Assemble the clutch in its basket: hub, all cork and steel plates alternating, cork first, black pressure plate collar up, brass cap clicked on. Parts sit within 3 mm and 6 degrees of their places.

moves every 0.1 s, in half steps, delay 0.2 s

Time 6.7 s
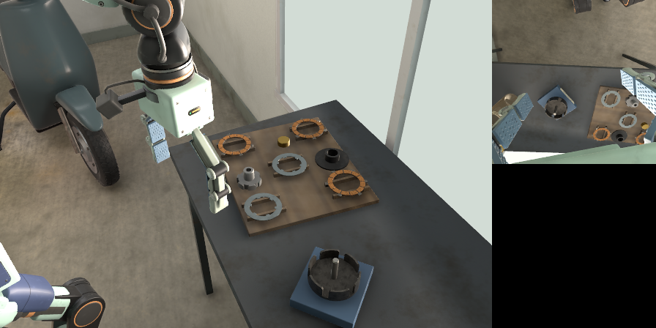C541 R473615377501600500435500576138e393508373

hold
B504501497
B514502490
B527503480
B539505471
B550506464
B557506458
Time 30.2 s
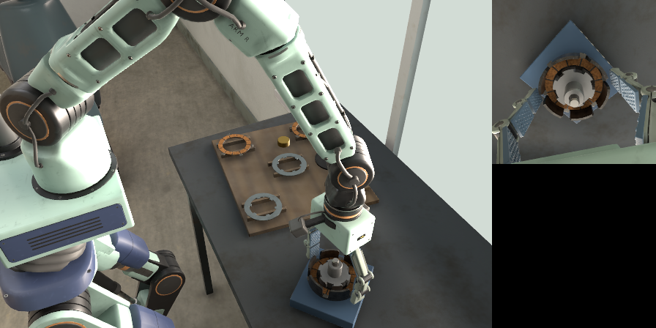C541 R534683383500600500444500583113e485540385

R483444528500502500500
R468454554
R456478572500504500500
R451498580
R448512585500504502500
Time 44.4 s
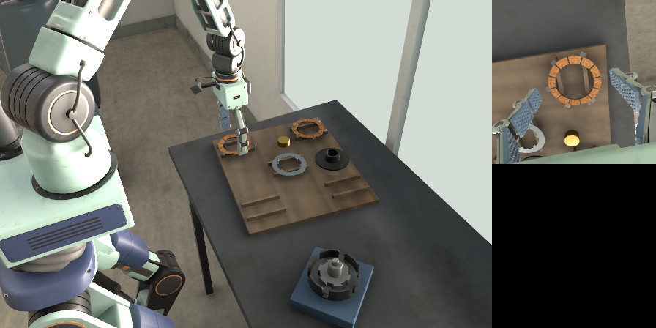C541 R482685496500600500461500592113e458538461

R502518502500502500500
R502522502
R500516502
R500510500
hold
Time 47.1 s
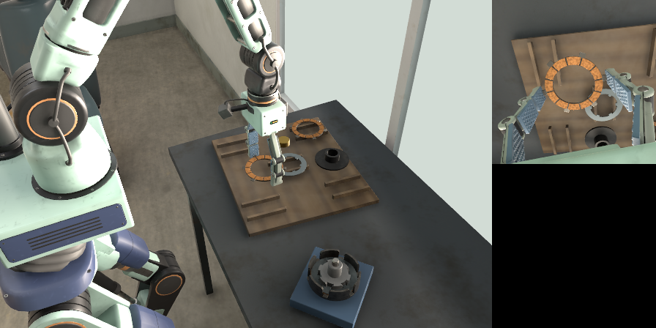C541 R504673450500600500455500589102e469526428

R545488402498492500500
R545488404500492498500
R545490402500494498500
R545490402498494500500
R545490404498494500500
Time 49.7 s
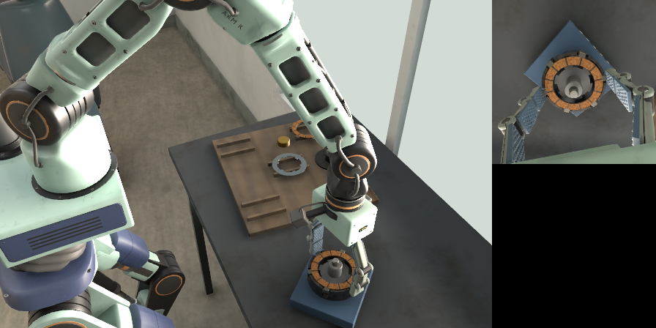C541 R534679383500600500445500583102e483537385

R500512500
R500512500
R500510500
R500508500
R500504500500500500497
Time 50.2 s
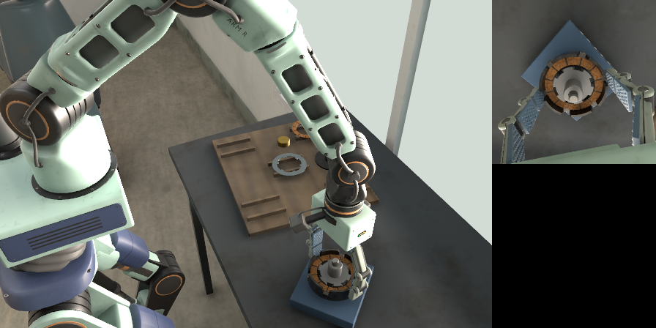C541 R534682383500600500445500583102e485539385

R500500500
hold
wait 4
R500500500500500500512
hold
hold
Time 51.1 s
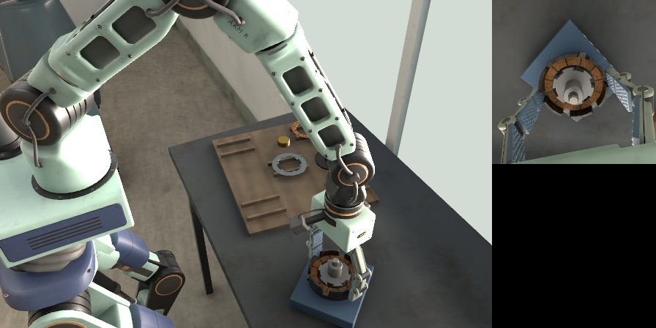C541 R534683383500600500445500583101e485540385

hold
R500498500
R500488500
R500474500
R500454502
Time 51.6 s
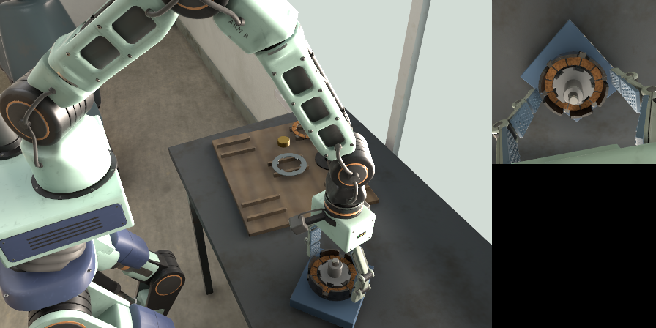C541 R534682383500600500445500583114e485540385

R497440510
R491448543
R487466578
R485486596
R484500601500502500500
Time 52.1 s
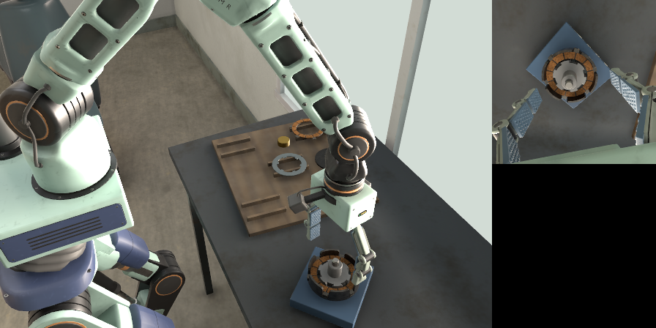C541 R533671387500600500445500583114e478532388

R482508601500504502500
R482510603500504500485
R482512601
R482512601502504500500
R484512601
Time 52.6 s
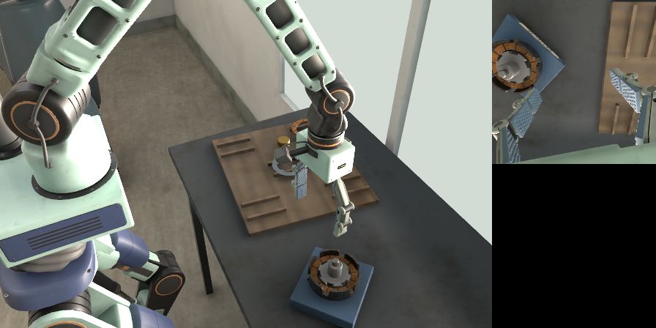C541 R529670415500600499446501584113e478529404

R484514603502502500500
R484514601500502500500
R484512599500504500500
R484512599
R484514599
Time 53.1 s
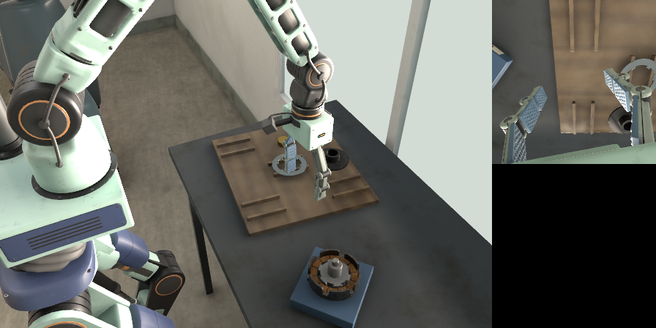C541 R524674442500600500449501586099e478532421

R485518590
R485522578
R489524562
R493526543
R497524525
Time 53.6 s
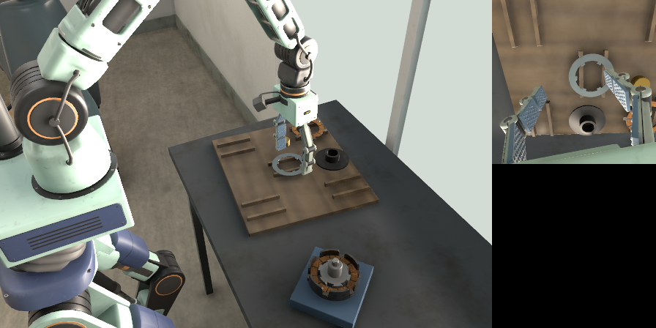C541 R520678468500600499450501587099e478537437

R499518510
R498510502
hold
R500500500
hold
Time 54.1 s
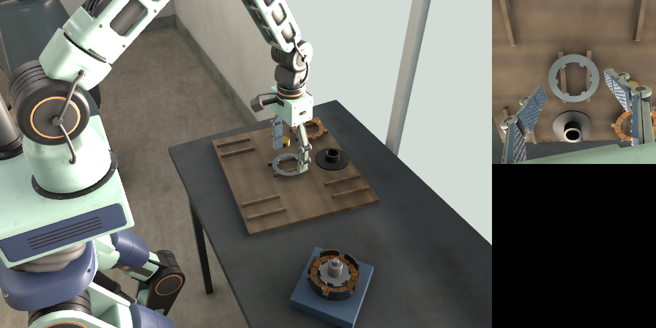C541 R519684474500600500450500587099e479542442

R500502500
R500510500500502500500
R500520500
R500522500
R500520498
hold
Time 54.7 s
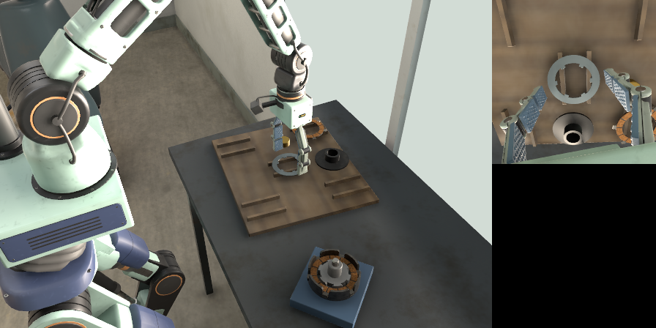C541 R519686474500600500451500587098e480543443

hold
R500500500500500500484
hold
hold
hold
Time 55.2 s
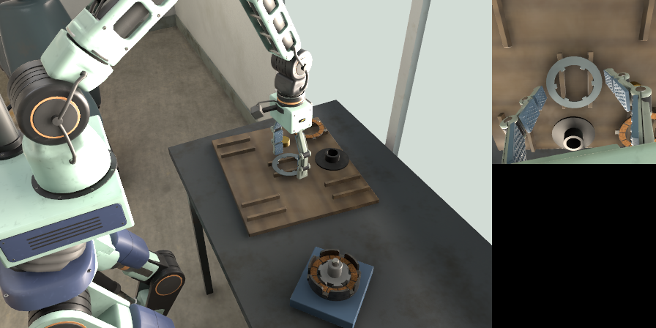C541 R519688474500600500451500587097e481545444

hold
hold
R500488500500500500496
R500474498
R502460484
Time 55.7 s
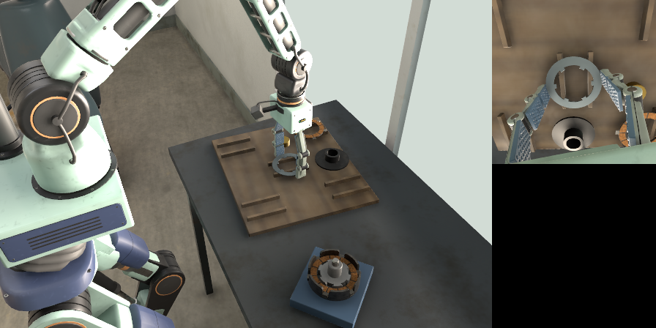C541 R519688474500600500451500587086e481545444

R506452463
R510456436
R516464415500498502500
R517474405500494502500
R516480399500490500500
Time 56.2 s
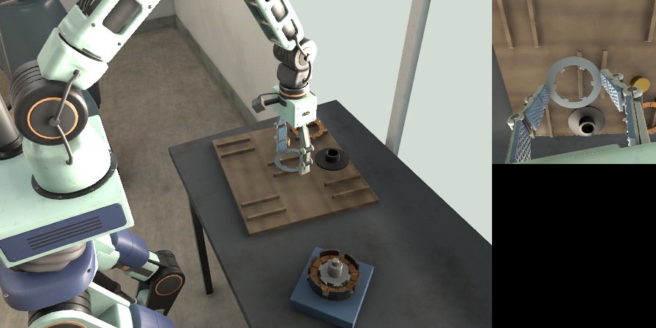C541 R520677464500600500450500587086e478537436

R516484399500490500500
R518484399498490500500
R516486401498488500500
R516486401500486500500
R518486399500488500500
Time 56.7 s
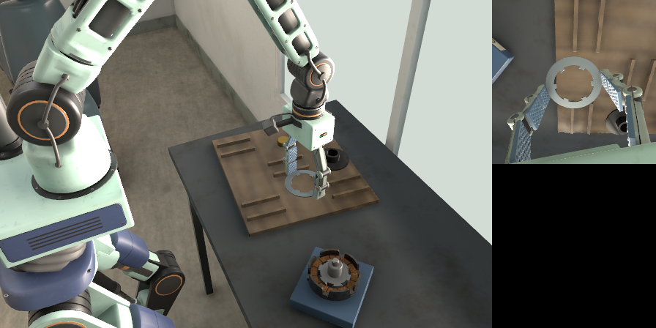C541 R525672436500600500443500582086e478531418

R518486401498488500500
R518484401498488500500
R516484401500490500500
R516488401500492500500
R517494403500492500500
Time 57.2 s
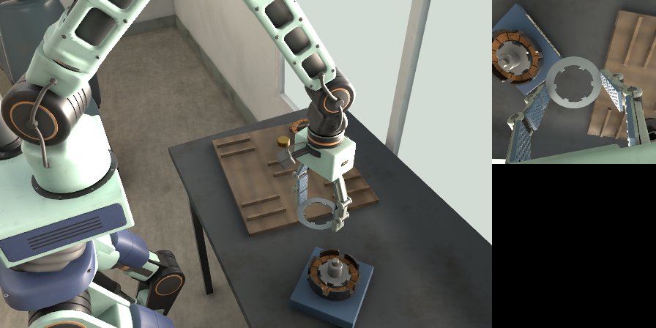C541 R530668409500600500433500575086e477529401

R516504412
R513514422
R510528448
R505536475
R501532490
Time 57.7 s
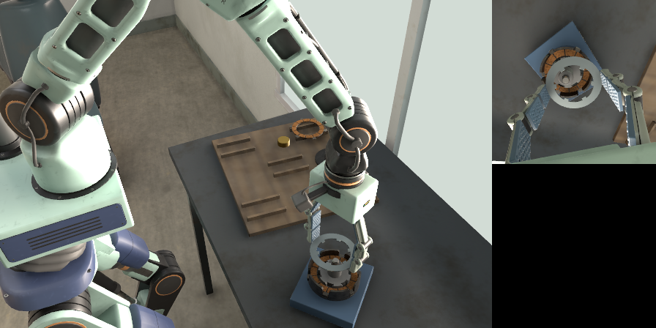C541 R533669385500600501430499572086e477531386

R500522498
R500512500
hold
hold
hold
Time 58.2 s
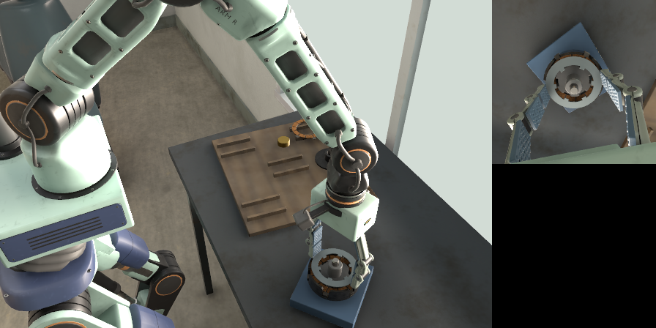C541 R534676383500600500430500572086e481535384

R500502500
R500504500
R500504500
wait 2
R500500500500500500510
R500500500500500500509
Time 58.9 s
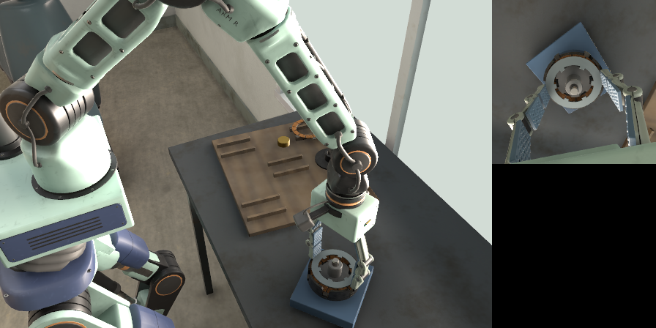C541 R534676383500600500430500572086e481536384

hold
hold
hold
hold
R500486500
R500472504e484484498
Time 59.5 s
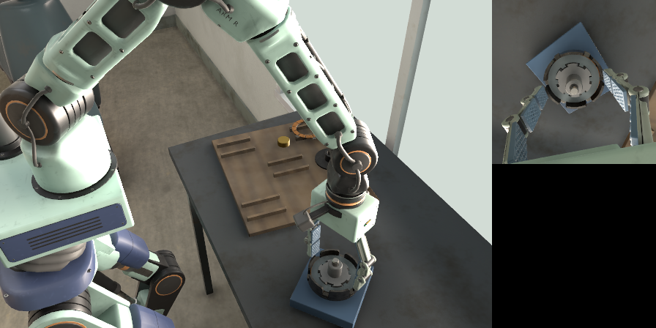C541 R534676383500600500430500572095e481536384

R499460522e481476508
R500458548e481474526
R501472578e491480543
R500490599500502500500e502490554
R499502609500506500500e511498561
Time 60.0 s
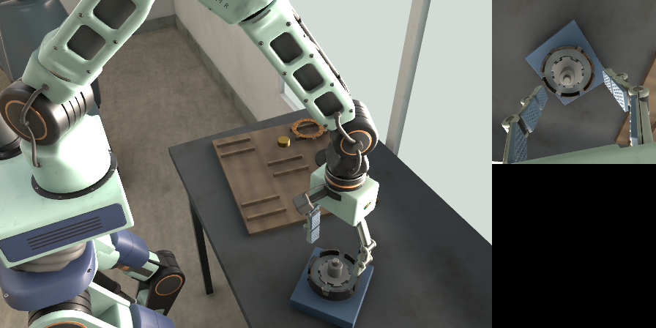C541 R534669388500600500430500572095e477531387

R499508609500510500518e514504563
R499510607500514500500e514510563
R501512609500516500500
R501512609500516500500
R501510609500518500500
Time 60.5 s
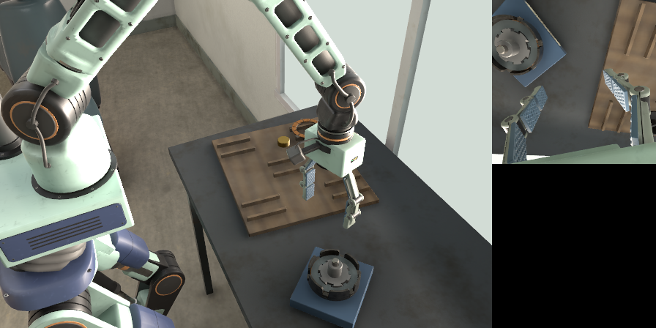C541 R534669417500600500436500577101e480531403

R499510607500520500500
R501510609502520500500
R501512609502518500500
R501512607500518500500
R499512607500518500500
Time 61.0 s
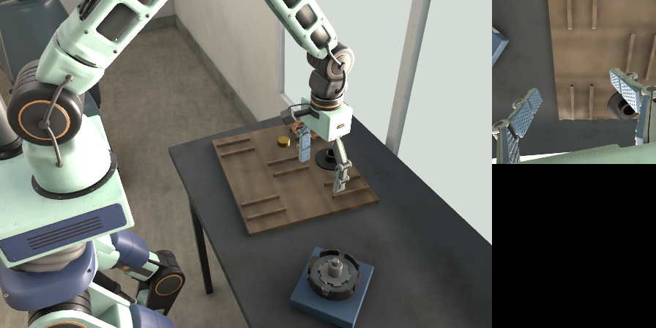C541 R534672447500600500450500587113e482535422

R499512607502518500500
R501510609502516498500
R501510607500514498500
R501512607500510500500
R501514607502508500500
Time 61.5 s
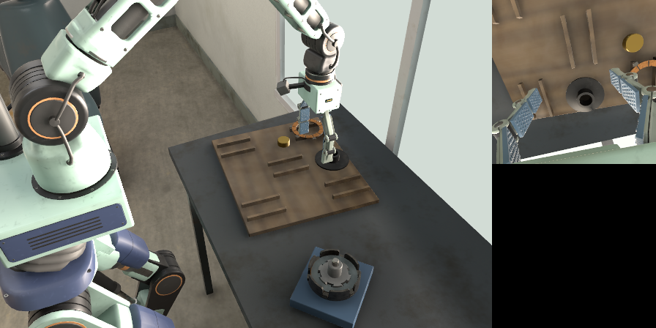C541 R534675476500600500466500594113e482544440

R500518601
R499520589
R500524568
R502526550
R502526530
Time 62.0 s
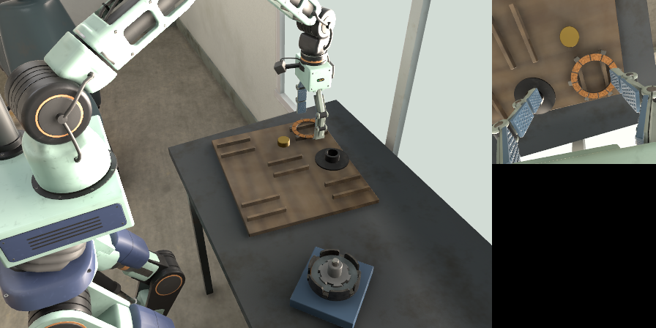C541 R534679504499600500472500596113e481558456

R500522516
hold
hold
R502500500
hold
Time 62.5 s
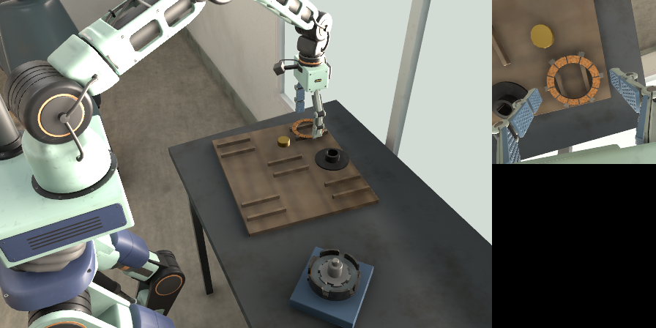C541 R534685511500600500472500596113e481566461

hold
R500510498500502500500
R500520498
R500522500
R500516500
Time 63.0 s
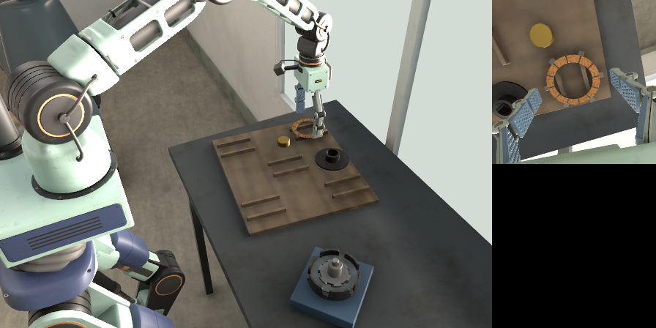C541 R534685511500600500472500596113e482567461

hold
hold
R502500500500500500486
hold
hold
